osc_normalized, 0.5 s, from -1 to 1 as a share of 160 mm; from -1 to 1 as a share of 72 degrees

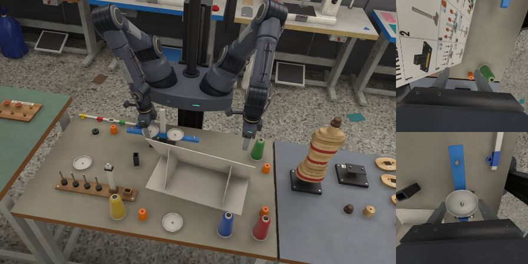R 319 -135 81, 0 14 -99, -100 0 0, 77. L 458 296 237, 0 0 -100, -100 0 0, 60. Base. Camera 1323 175 1099, -71 -6 -70, -14 99 6

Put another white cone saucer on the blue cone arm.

[0.000, -0.001, 0.017, 0.000, 0.000, 0.000, -0.74, 0.000, 0.000, 0.000, 0.000, 0.000, 0.000, -0.08, 0.000, 0.000, 0.000]
